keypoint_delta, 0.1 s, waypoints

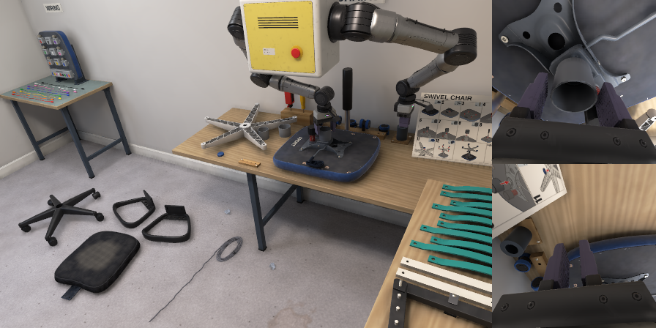R 614 822 1539, 0 100 -1, -54 -1 -84, 18. L 267 844 1612, -1 100 -1, -98 -1 -19, 67. Base. Camera 1640, -7 52 85, 99 14 0

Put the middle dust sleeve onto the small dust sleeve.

R500500500 L498490500506500499497500499 B500500500
